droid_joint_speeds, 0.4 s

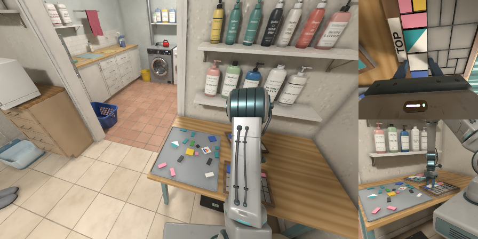R joints -1 39 -27 121 39 28 47, 459 -158 31, 1 0 -100, -97 23 -1, 55. Torso joints 485. Base. Camera 9 154 749, 78 4 -62, 5 -100 0

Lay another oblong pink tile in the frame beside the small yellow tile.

[-0.01, -0.02, -0.02, 0.00, -0.01, 0.02, 0.01, 0.42, 0.000, 0.000, 0.000, 0.000]
